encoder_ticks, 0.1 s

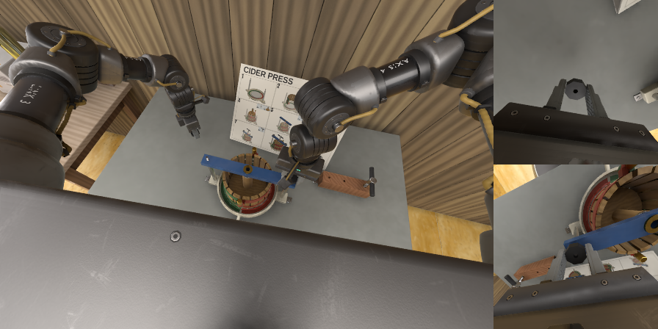R joints 96 8 -113 127 -68 -8 -140, 360 -86 963, 0 0 -100, 23 97 0, 36. L joints 84 30 -121 76 -55 2 -96, 564 311 837, 0 0 -100, -81 -59 0, 36. Torso joints 824. Base. Camera 112 11 1499, 45 8 -89, 17 -99 0
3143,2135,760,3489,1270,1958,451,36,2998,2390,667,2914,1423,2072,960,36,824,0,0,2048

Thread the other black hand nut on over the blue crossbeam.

3147,2135,763,3493,1269,1963,454,0,3070,2424,692,3045,1355,2062,1126,26,818,0,0,2048
